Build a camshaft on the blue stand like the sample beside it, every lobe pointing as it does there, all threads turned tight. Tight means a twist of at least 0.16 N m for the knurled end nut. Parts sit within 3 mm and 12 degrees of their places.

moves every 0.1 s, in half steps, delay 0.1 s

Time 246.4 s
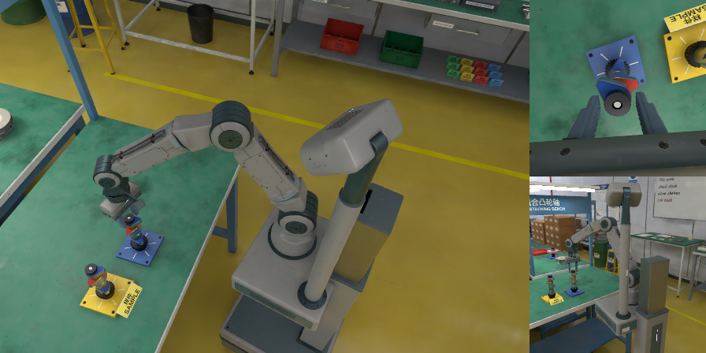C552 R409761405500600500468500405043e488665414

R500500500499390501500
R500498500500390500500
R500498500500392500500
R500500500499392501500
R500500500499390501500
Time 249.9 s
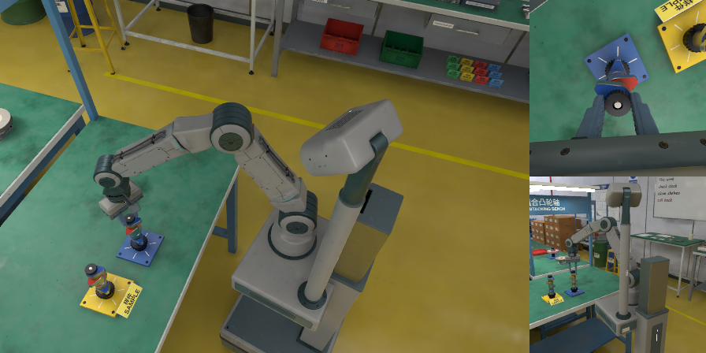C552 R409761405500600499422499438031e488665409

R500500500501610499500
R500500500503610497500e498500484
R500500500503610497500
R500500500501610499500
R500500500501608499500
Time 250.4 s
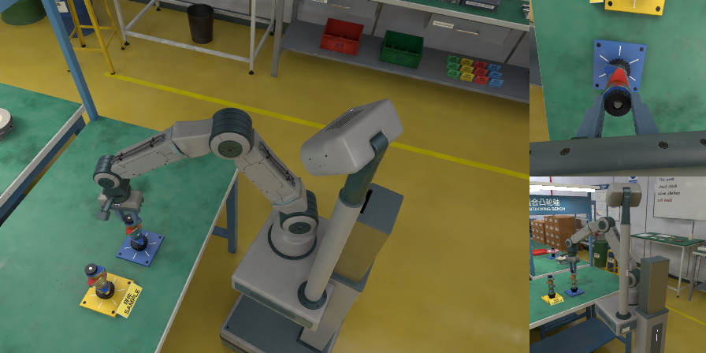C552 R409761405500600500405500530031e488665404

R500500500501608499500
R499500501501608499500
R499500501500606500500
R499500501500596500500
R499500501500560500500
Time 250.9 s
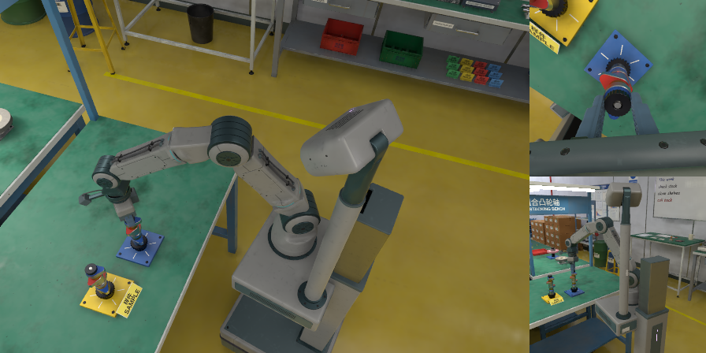C552 R409761405500600499468500595031e488666398

R500500500500524500500
hold
hold
R499500501500500500512
R499502501500492500500
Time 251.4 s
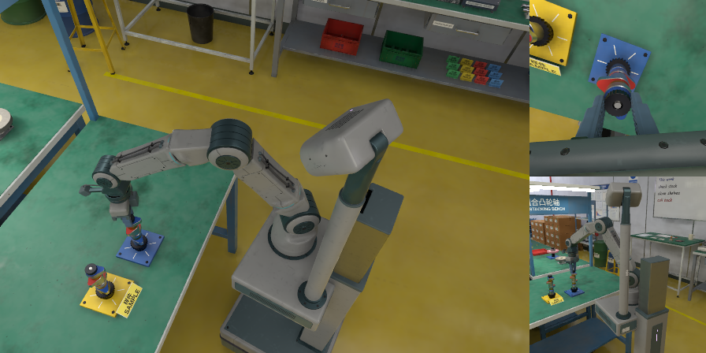C552 R409761405500600499486501599031e488666398

R500502500500460500500
R503500500500422500500
R501498501500398500500
R500500500499390501500
R500500500499388501500
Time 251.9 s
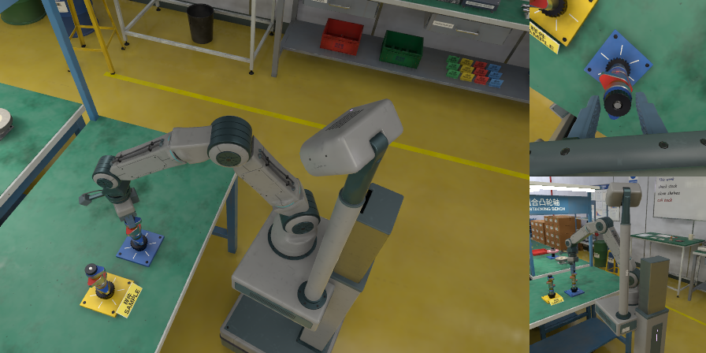C552 R409761405500600500436500577043e488665402

R500500500500388500500
R500500500500388500500
R500500500499388499500
R500500500497388500500
R500500500497388500500
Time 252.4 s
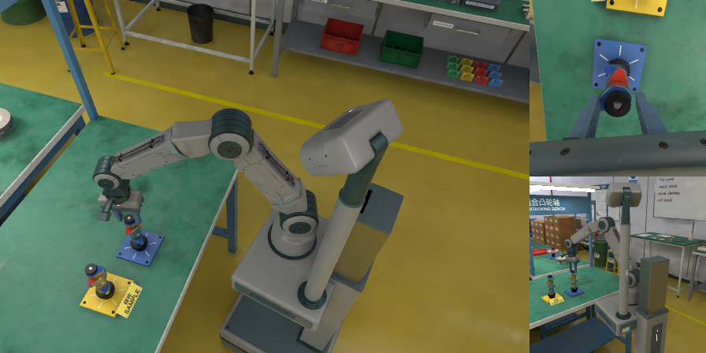C552 R409761405500600500401500488043e488665407

R500500500499388501500
R500500500499388501500
R501500501499388501500
R500500500500388500500
R500500500500388500500
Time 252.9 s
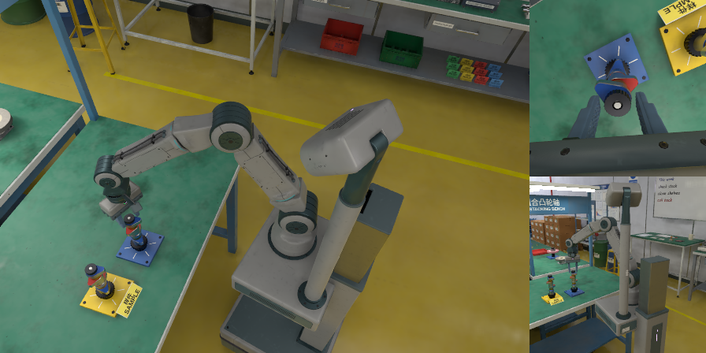C552 R409761405500600500456499410043e488665413

R500500500499386501500
R501498501499386501500
R500498500499388501500
R500500500500388500500
R500500500500388500500
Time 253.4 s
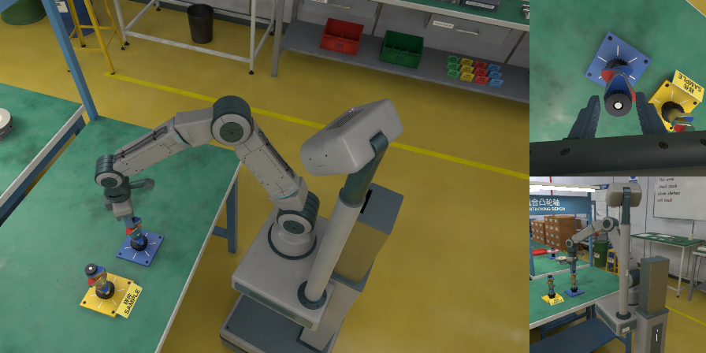C552 R409761405500600500543500410043e487666418

R500500500499388501500
R500498500499388501500
R500500500499392501500
R500500500499404501500e496510533
R501500501500438500500
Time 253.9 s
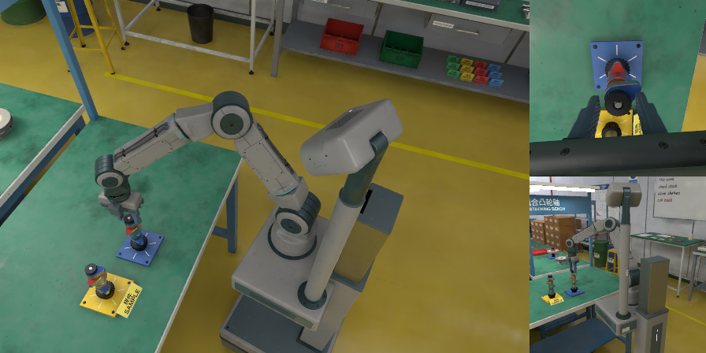C552 R409761405500600500600500495043e486669427

hold
hold
R499500499500502500460
R500500500500500500460
R500500500500500500464
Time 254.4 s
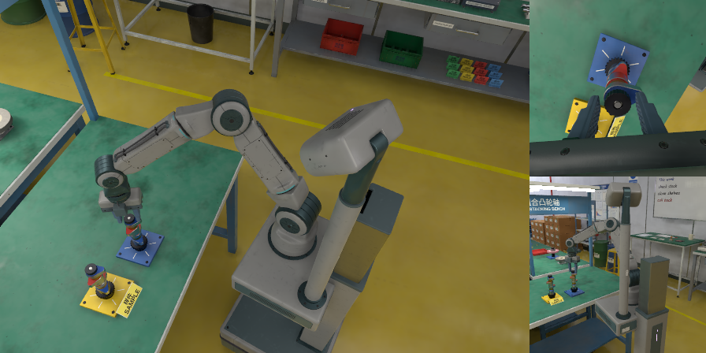C552 R409761405500600500599500514031e486669428

hold
R500500500500508500500
R500500500500538500500
R500500500500574500500
R500502500501596499500
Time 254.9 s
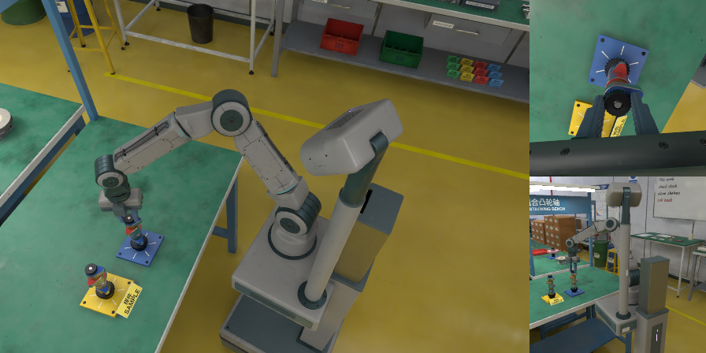C552 R409761405500600500600500497031e487668426

R500502500501604499500
R500502500501606499500
R500502500501608499500
R500502500501608499500
R500502500501606499500
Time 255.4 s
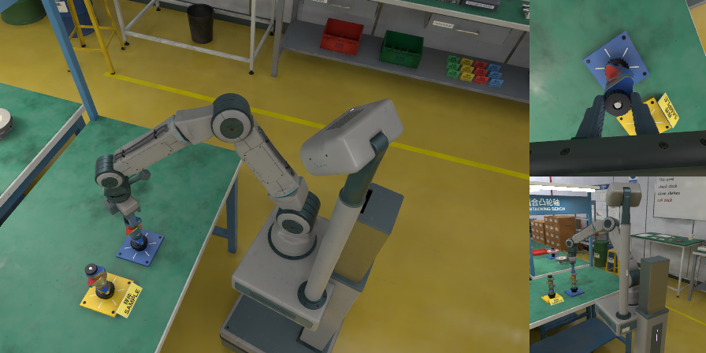C552 R409761405500600500557500418031e487666419

R500502500501606499500
R500502500501608499500
R500502500501608499500
R500502500501608499500
R500502500501606499500
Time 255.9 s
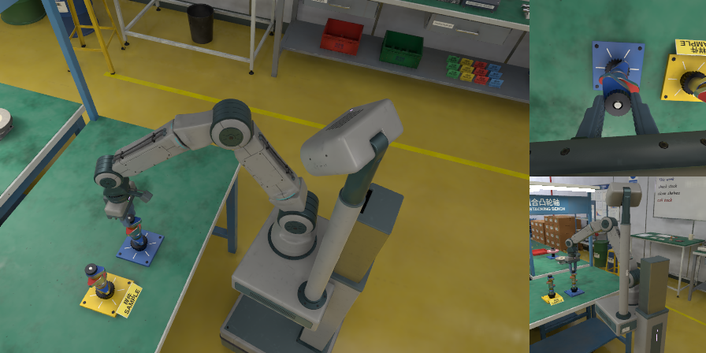C552 R409761405500600500466500406031e488665412

R500502500501606499500
R500502500501606499500
R500502500501608499500
R500502500501608499500e498500484
R500500500501608499500
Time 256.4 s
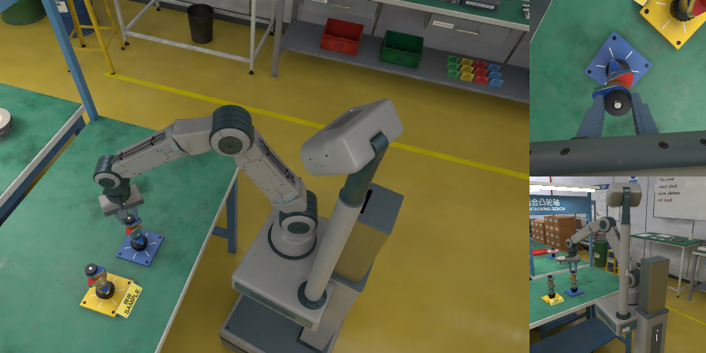C552 R409761405500600499404499473031e488665407

R500500500501606499500
R500500500501606499500
R500500500501604499500
R499500501501594499500
R500500500500560500500
